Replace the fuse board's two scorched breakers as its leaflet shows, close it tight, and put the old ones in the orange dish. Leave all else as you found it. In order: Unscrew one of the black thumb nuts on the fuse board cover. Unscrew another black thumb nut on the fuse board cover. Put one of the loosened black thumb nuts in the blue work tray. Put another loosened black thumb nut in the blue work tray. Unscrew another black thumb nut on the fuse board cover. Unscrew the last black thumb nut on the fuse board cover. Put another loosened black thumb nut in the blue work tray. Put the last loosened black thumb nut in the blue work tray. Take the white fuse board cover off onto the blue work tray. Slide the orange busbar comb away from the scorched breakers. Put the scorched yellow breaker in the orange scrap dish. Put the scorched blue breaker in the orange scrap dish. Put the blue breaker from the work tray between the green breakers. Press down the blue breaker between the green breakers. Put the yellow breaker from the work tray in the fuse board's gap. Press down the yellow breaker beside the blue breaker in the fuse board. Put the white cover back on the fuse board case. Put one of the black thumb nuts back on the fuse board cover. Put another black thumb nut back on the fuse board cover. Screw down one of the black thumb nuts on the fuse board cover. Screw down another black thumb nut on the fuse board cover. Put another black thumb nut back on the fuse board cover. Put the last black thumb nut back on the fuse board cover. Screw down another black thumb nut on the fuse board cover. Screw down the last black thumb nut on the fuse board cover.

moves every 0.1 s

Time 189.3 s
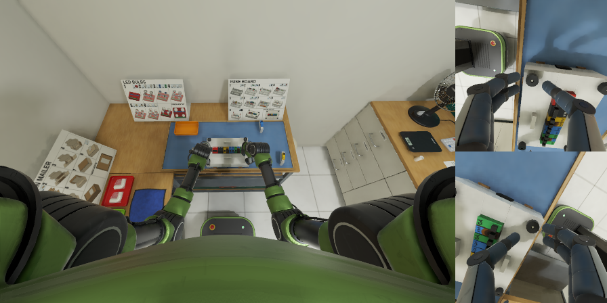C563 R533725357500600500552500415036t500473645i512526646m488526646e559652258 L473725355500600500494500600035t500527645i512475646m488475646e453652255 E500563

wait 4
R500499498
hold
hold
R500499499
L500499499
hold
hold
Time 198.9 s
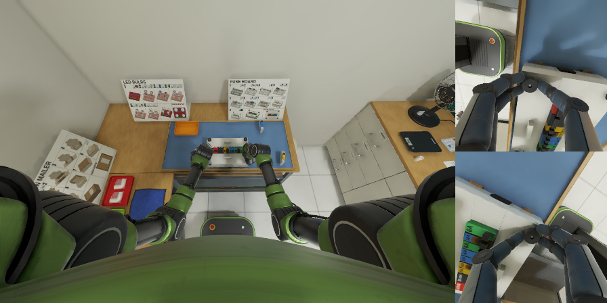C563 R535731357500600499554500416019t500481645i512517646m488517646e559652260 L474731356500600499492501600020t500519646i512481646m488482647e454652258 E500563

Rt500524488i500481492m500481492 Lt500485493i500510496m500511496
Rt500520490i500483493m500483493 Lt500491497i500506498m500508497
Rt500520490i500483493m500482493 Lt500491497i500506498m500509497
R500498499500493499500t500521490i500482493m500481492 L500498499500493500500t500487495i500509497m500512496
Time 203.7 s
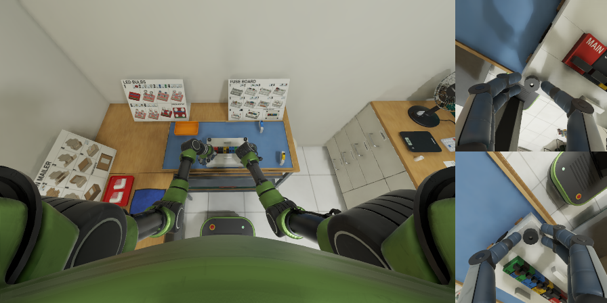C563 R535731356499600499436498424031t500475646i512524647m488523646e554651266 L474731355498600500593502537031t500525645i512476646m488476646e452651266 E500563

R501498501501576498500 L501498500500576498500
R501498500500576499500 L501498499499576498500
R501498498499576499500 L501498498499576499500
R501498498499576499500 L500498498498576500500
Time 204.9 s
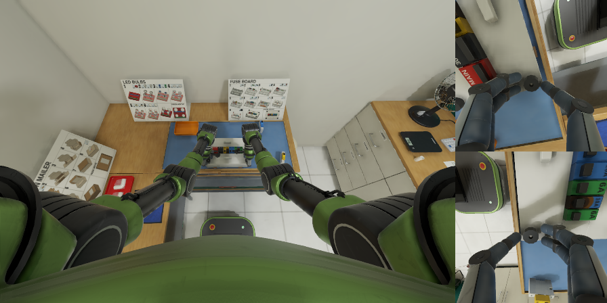C563 R535731356501600502500498600031t500475646i512524647m488523646e551639295 L474731355501600501453501412031t500525645i512476646m488476646e462640293 E500563

R499498498499577502500 L499499498500576502500
R499498498499577502500 L499499499500577501500
R499498498500576502500 L499499499500577501500
R499498499500576502500 L499499499500577501500
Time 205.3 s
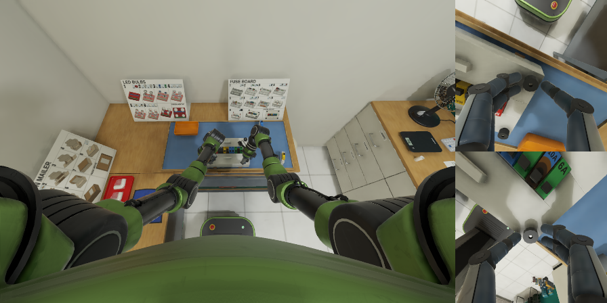C563 R535731356501600501573499568031t500475646i512524647m488523646e556644287 L474731355501600500403501474031t500525645i512476646m488476646e463644283 E500563

R499499499500576501500 L499499499501576501500
R499499499500577501500 L499499499501576501500
R499499499501577501500 L500499499501576501500
R499499500502577501500t500501500i500499500 L500499500501577500500m500501500
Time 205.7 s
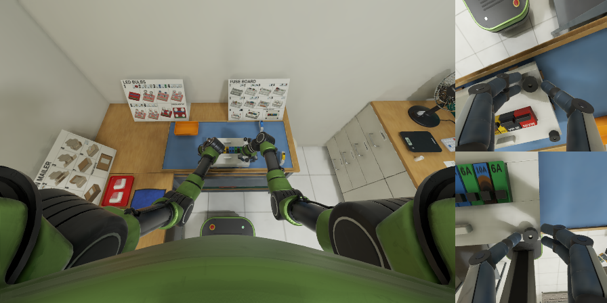C563 R535731356502600499600498494031t500475646i512524647m488523646e559649273 L474731355501600498415501552031t500525645i512476646m488476646e459650269 E500563

R499499500502574501500t500506500i500495500m500496500 L500499500502574500500t500495500i500504500m500505500
R499499501502570501500 L500499501502570499500
R499499501503561501500t500506500i500495500m500496500 L500499501503561499500i500504500m500505500
R499499502503542501500t500501500i500496500m500496501 L500499502503542499500t500496500i500504500m500504500
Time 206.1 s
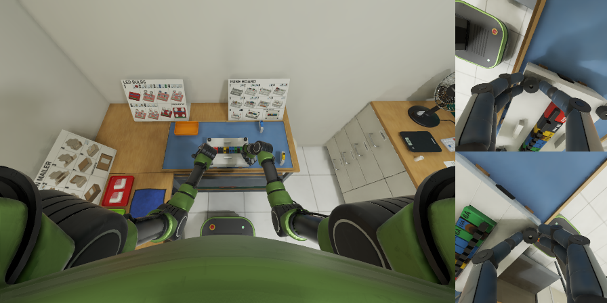C563 R535731357501600498568498426023t500479646i512519647m488520646e559652262 L474731355499600498475502597023t500521645i512480646m488481647e455652260 E500563

R499499501t500503499i500499500m500499500 Lt500498500i500501500m500501500
Rt500510496i500495498m500495498 Lt500489496i500508498m500508498
Rt500518493i500488496m500489496 Lt500481491i500514495m500514494
Rt500517493i500487495m500488496 Lt500487494i500510496m500511495
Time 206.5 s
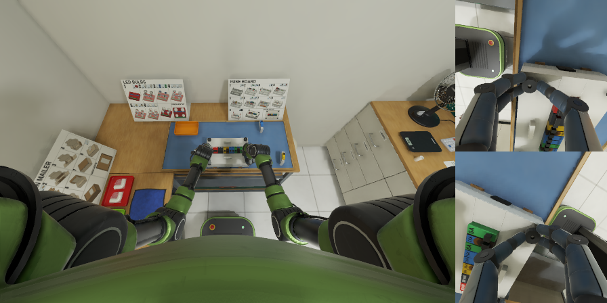C563 R535731357499600500552500414016t500484645i512516646m488517646e559652260 L474731356500600500494500600015t500516644i512484646m488483646e453652258 E500563

Rt500516493i500487495m500488496 Lt500490497i500507498m500510497
R500498498500495499500t500515494i500488496 L500498499500495500500t500488496i500509497m500512496
R500498498500478499500t500514494m500489496 L500498499500478500500t500487495i500510497m500513496
R500498498500460500500i500489496m500490496 L500498498500460500500i500509497m500512496
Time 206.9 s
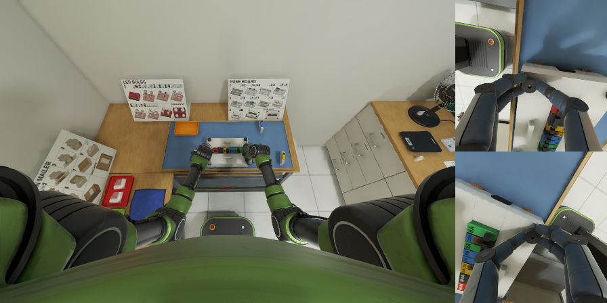C563 R535731357500600500557500418015t500484645i512516646m488516646e559652260 L474731356500600500489500599015t500516644i512485646m488483646e454652258 E500563

R500498498500443500500t500513495i500490496m500491497 L500498499500443500500t500488495i500508497m500511496
R500498498500432501500i500491497m500492497 L499498499501433501500t500487495m500512496
R500498498501426501500 L499497499501427501500t500486495i500509497
R500497498500424502500 L499497499501424502500t500485494i500510496m500513495
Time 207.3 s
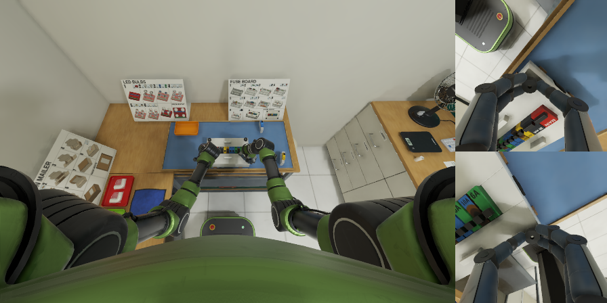C563 R535731356502600500595498468015t500483645i512515646m488516646e559651268 L474731355501600499432502573015t500516644i512485646m488484646e458651264 E500563

R501498498500423502500 L500497499501423502500
R501498498499423501500 L500497499500423502500t500487495i500509497
R501498498499423501500t500513495m500493498 L500497499500423502500m500512496
R501497498499423501500 L500497499500423501500
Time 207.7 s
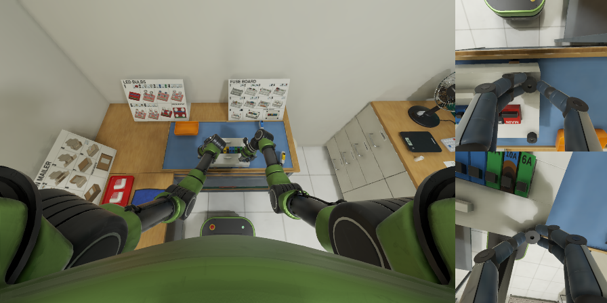C563 R535731356501600501588498547015t500483645i512515646m488516646e558646283 L474731355501600500400501500015t500516644i512484646m488484646e463647278 E500563

R501497499498423500500 L500497499499424501500t500488495
R501497499498423500500t500512496i500492497 L500497500499424501500i500508497m500511496
R502497499498424500500 L500497500499424501500t500488496
R502497499499424500500 L500497500499423500500
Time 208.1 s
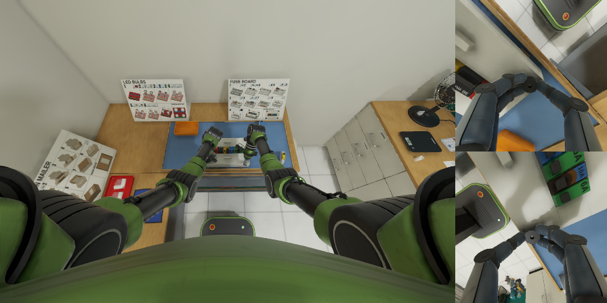C563 R535731356500600501526499597015t500483645i512516646m488516646e553640294 L474731355500600501431501427015t500517645i512485646m488484646e464641290 E500563

R501498499499423499500t500511496m500494498 L500497500499423500500
R501498499499423499500i500493497m500495498 L499498499499423499500i500507498m500509497
R501498500499423498500t500510496 L499498499499423499500t500489496i500506498
R501498500500423498500 L499498499499423499500m500508497
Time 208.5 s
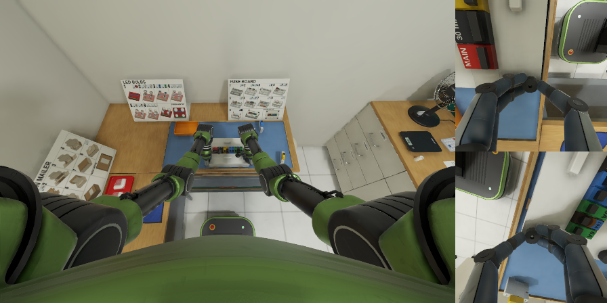C563 R535731356499600501448499585016t500483645i512516646m488516646e548639294 L474731355499600501506501400015t500517645i512485646m488484646e459640294 E500563

R501497500500423498500t500511496m500494498 L500498500499423499500t500490496i500505498
R501497500500423498500t500513496i500491497m500493498 L500498500500423499500m500507497
R500497500500423498500t500513495i500490497m500492497 L500498500500423499500
R500498500501424499500 L500498499500423498500t500489496m500508497
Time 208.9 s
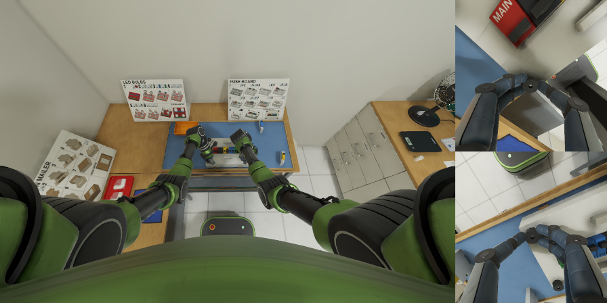C563 R535731356499600500402499520015t500484645i512516646m488516646e547645284 L474731355498600500577502436016t500518645i512485645m488485646e454644285 E500563

R500498500501424499500t500512496i500491497 L500498499501423498500t500487495i500506498m500509497
R500498500501424499500t500511496i500492497m500494498 L499498499501423498500t500486495i500507498
R499498500501424499500t500510496 L499498499501423499500
R499498499502424499500t500508497i500494498m500495499 L499498499501423499500t500488496i500506498m500508497
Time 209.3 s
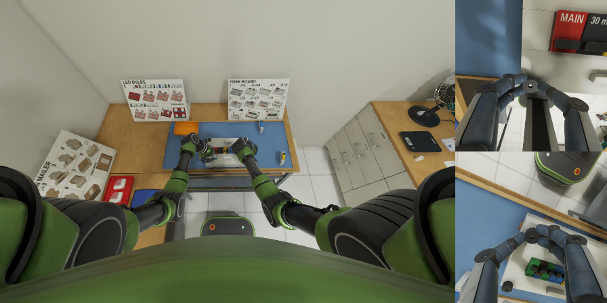C563 R535731357499600499418499443015t500484645i512516646m488516646e552650270 L474731355498600499599502512015t500517645i512486646m488485646e452650271 E500563

R499498499502427500500t500503499i500497499m500498499 L500498499502426499500t500495498i500502499m500503499
R499499499502430500500t500499500i500501500m500501500 L500499499502430499500t500501500i500499500m500499500
R499499500502442500500t500499500i500502500m500502500 L500499500503442499500t500502500i500498500m500498500
R500499500502462500500t500498500i500504500m500503500 L501499500503461499500t500502500i500496500m500497500
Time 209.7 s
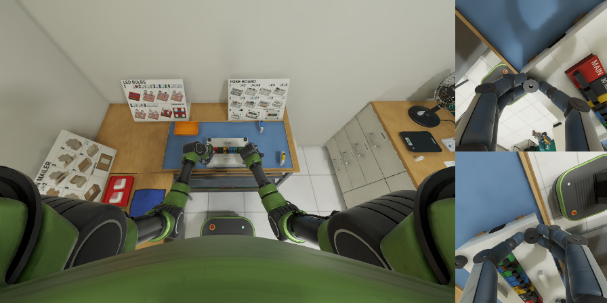C563 R535731357501600498480499402019t500481645i512517646m488517646e557652261 L474731355499600498564502576019t500520645i512484646m488483646e452652260 E500563

Rt500497500i500504500m500504500 Lt500503500i500495500m500496500
Rt500495500i500506500m500505500 Lt500504500i500494500m500494500
Rt500495500 Li500495501
Rt500497500 L500499500
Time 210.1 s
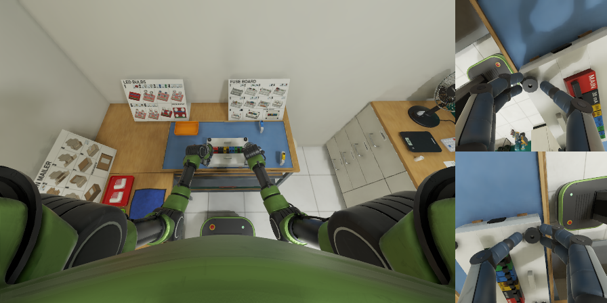C563 R535731357501600500497500400029t500476645i512523646m488522646e558652259 L474731356500600500550500587028t500524645i512478646m488478646e453652258 E500563

Rm500502500 Lt500501500
R500499499500509501500 L500499499500509500500i500499500
R500499499500526501500 L499499498499527500500i500499500m500499500
R500498499500544501500 L499498498500545500500
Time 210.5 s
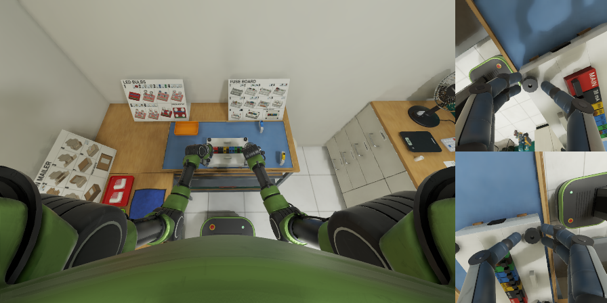C563 R535731357500600499488499401032t500475645i512524646m488524646e557652260 L474731356500600500557500582031t500525645i512477647m488477646e452652259 E500563

R500499499500559501500 L500498499500559500500
R501499500501568500500 L501499499500568499500
R501498501501573499500 L501498501500573499500
R501498501500576499500 L501498500500576498500
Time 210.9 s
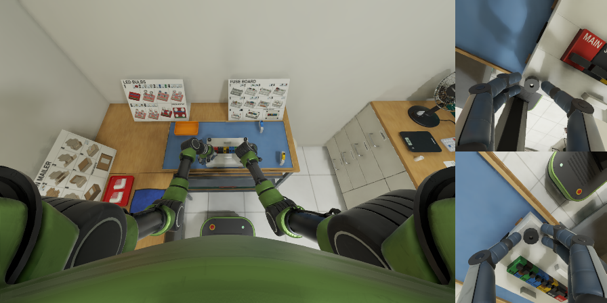C563 R535731357498600500430498429032t500475645i512524646m488524646e554651267 L474731355498600500596502530031t500525645i512476647m488476646e452650267 E500563

R501498500500577499500 L501498499499576498500
R501498499499577499500 L501498499499576498500
R501498498499576499500 L500498498498576499500
R501498498498576499500 L500498498498576500500
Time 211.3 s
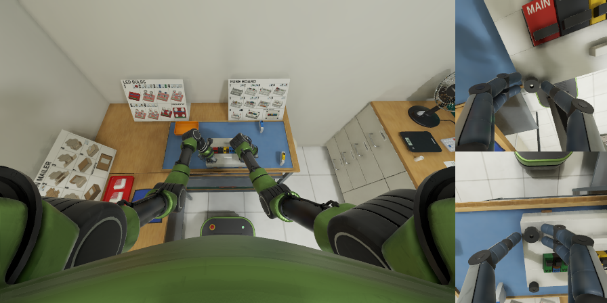C563 R536731357498600502400498503032t500475645i512524646m488524646e549646280 L474731355499600501587501451031t500525645i512476647m488476646e453646282 E500563

R501498497498576500500 L500498498498576500500
R500498497497576500500 L500498498498576500500
R500498497497576501500 L500498497498576501500
R500498497498576501500 L500498497499576501500
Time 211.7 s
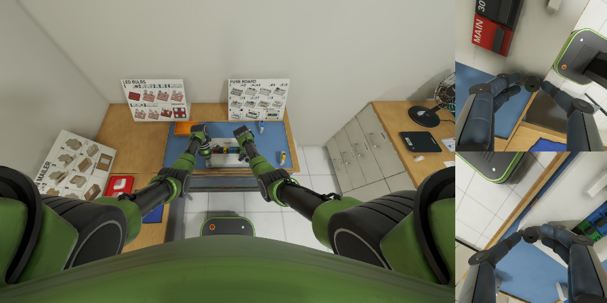C563 R535731356499600502433498574032t500475645i512524646m488524646e548641292 L474731355501600501524501403031t500525645i512476647m488476646e458640293 E500563

R500498498498576501500 L500498497499576501500
R500498498498576501500 L500497498499576501500
R500499498498577502500 L499498498499577502500
R499499498498577502500 L499498499499577502500
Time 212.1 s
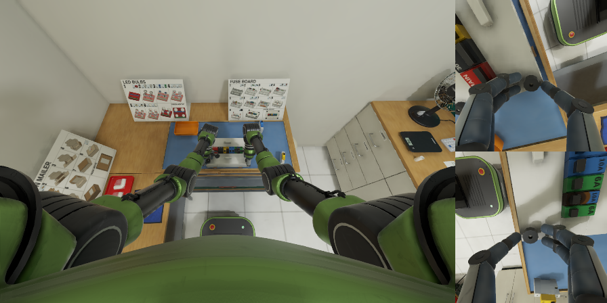C563 R535731356500600501508499600032t500475645i512524646m488524646e552639295 L474731355501600501446501416031t500525645i512476647m488476646e463640292 E500563

R499499498499577502500 L499499499500576502500
R499498498499576502500 L499499499500576501500
R499499498499576501500 L499499499500576501500
R499499499499576502500 L499498499500577501500
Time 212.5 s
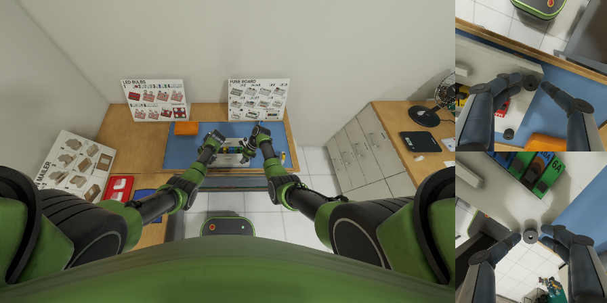C563 R535731356501600501578499562032t500475645i512524646m488524646e557645286 L474731355501600500402501482031t500525645i512476647m488476646e463645282 E500563

R499499499500577502500 L499498499501577501500
R499499499500577502500 L499499499501576501500
R499499499501577501500 L500499499501576500500
R499498500501576501500t500504500i500496500m500497500 L500499500501576500500t500496500i500504500m500504500
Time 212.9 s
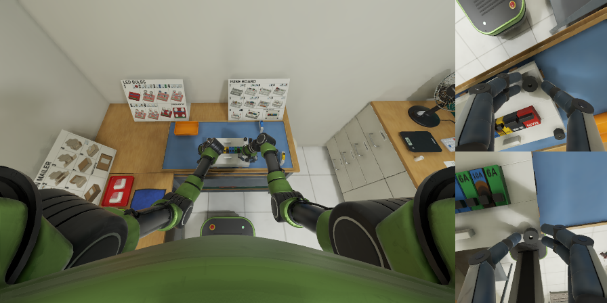C563 R535731356500600499599500485032t500475645i512524646m488524646e559650272 L474731355500600498419501559031t500525645i512476647m488476646e459650268 E500563

R499499501501572501500t500505500i500495500m500496500 L500499500502573500500t500495500i500505500
R499499501502568501500t500505500 L500500501502569499500i500505500m500504500
R499499501502554501500t500505500i500495500m500496500 L500500502503554499500t500495500i500505500m500504500
R499499501502534500500t500499500m500496500 L500499502t500500501m500504500
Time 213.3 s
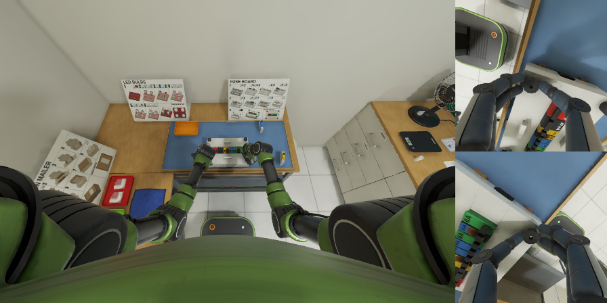C563 R535731357500600498563499423022t500480646i512519646m488520646e559652262 L474731356499600498481502598022t500520645i512482647m488480646e454652259 E500563

Rt500499500m500496501 L500499501502516499500t500491497i500506498m500506498
Rt500508497i500495498m500496499 Lt500481492i500515495m500514495
R500499500501502500500t500518493i500489496m500490496 Lt500481491i500515494m500514495
Rt500524489i500484493m500484493 Lt500484493
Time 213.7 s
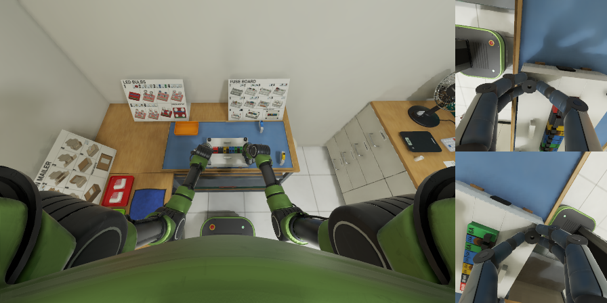C563 R535731357499600500552500414016t500483644i512516646m488517646e559652260 L474731356500600499495501600014t500516644i512485646m488483646e454652258 E500563

Rt500520491i500485494m500485494 L500498500501500500500t500486494i500512495
Rt500518492 Lt500487495i500511496m500512496
Rt500517493m500486495
Rt500516493i500486495m500487495 Lt500488495
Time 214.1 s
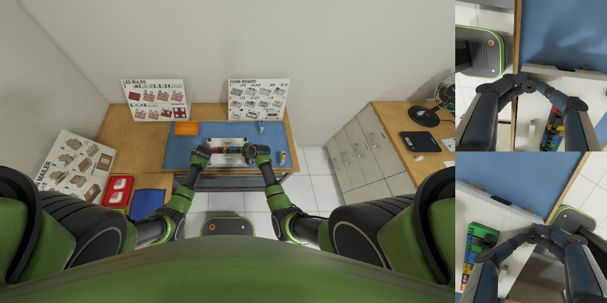C563 R535731357499600500552500414015t500484644i512516646m488517646e559652260 L474731356500600500495500600014t500516644i512485646m488483646e454652258 E500563

R500499499500488500500 L500498499500488500500i500510496
R500498498500470500500i500487495m500488495 L500498499500470500500
R501498498501452500500t500515494 L500497498500452500500m500511496
R500498498501438500500m500488496 L500497499501438500500
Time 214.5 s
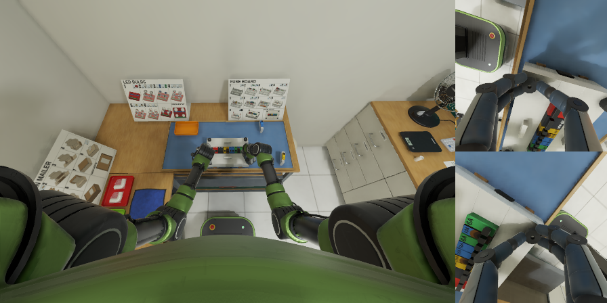C563 R535731357500600499570500429015t500484644i512515646m488516646e559652262 L474731356500600499472501596014t500516644i512485646m488483646e455652259 E500563

R500498498501430501500m500489496 L500497499501430501500
R500498498501426501500 L500497499501426502500m500511496
R501498498501424501500 L500497500501424502500
R501498499500423501500 L500497500501424502500
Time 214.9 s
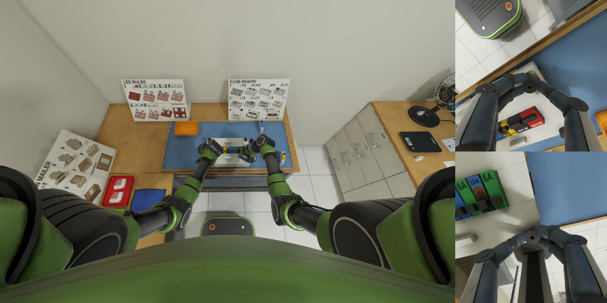C563 R535731357501600501600499496015t500484644i512515646m488516646e559649273 L474731355501600499414501550015t500516644i512485646m488483646e459650269 E500563

R501498499500423501500t500515494i500489496m500490497 L500497500501423502500
R501498499499423501500 L500497500500423502500
R501498499499423500500m500491497 L500497500499423501500
R501498499499423500500t500515494 L500497500499424501500
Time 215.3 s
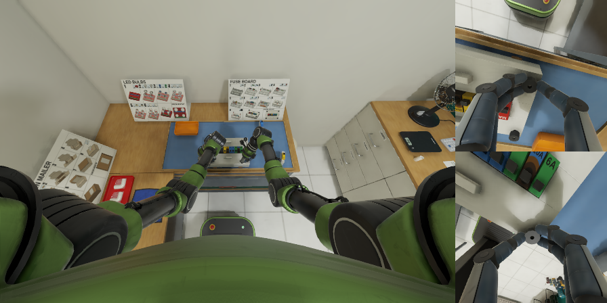C563 R535731357500600502571499570015t500483645i512515646m488516646e557644288 L474731355501600501404501472015t500516644i512485646m488484646e464645283 E500563

R501498499499423499500i500490496 L499497500499424500500
R501497500499424499500t500514495m500492497 L499497500499424500500
R501497500499424499500 L499497500499423500500
R501497500499424499500 L499497500499423500500t500486495i500511496m500511496
